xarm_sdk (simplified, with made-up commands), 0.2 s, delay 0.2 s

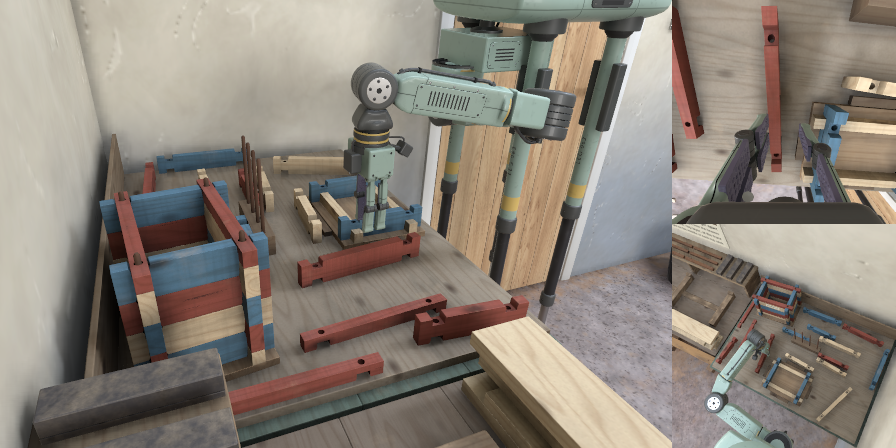R 614 323 925, 0 0 -100, 9 -100 0, 38. Base. Camera 963 1061 1340, -32 -82 -47, -93 35 1
arm.set_servo_cartesian([613.7, 323.0, 924.7, 179.7, 0.0, 5.0])
arm.set_gripper_position(273)
base.move(0.0, 0.0, 0.0)

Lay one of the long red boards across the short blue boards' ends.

arm.set_servo_cartesian([629.7, 342.1, 906.7, 180.2, -0.2, 5.9])
base.move(-0.1, 0.0, 0.0)
